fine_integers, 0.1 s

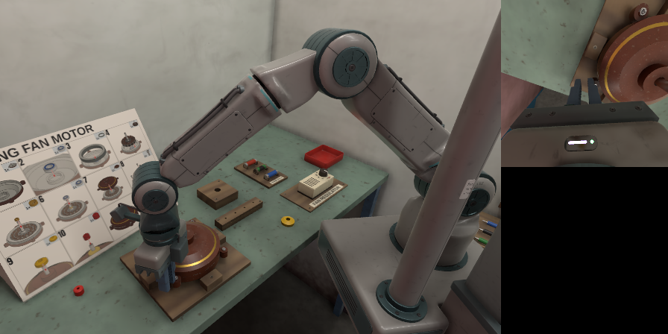R 36 586 63, -1 -1 -100, 91 -42 -1, 12. Camera -415 516 590, 85 -16 -51, -16 -99 5
3624,58597,6333,-26429,-16964,193,1208

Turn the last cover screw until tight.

3415,58831,6329,-26426,-16972,141,1211
